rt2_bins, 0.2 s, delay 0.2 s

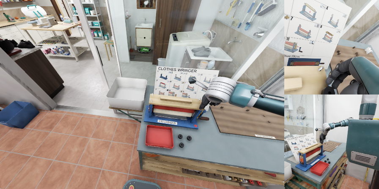R 510 -273 203, 1 1 -100, 78 -62 0, 29, tips 15 25 125, 23 69 125, 6 69 125, -10 40 66, -22 39 59. Base. Camera 132 6 634, 69 10 -72, 14 -99 0

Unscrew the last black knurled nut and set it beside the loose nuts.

0 128 128 128 128 129 57 177 128 128 128 128 128 128 128 128 128 128 128 128 128 128 128 128 128 128
